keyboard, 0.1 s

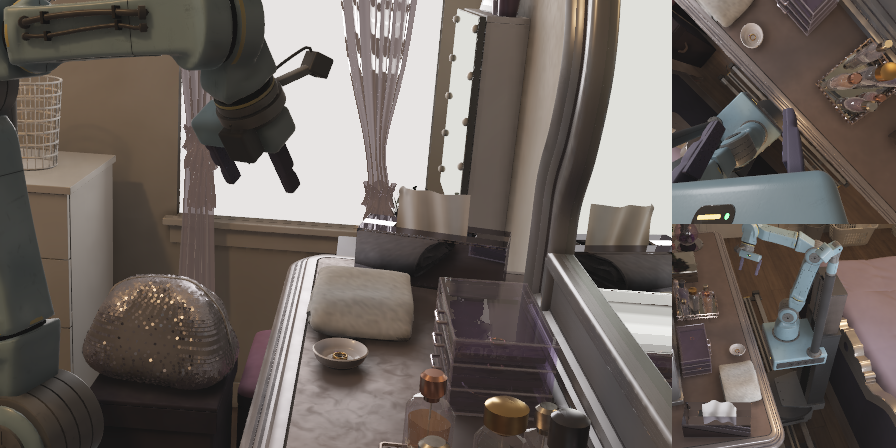R -40 212 902, 36 84 41, 81 -7 -58, 72. Base. Camera 537, 2 27 96, 100 -6 0

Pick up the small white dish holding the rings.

-
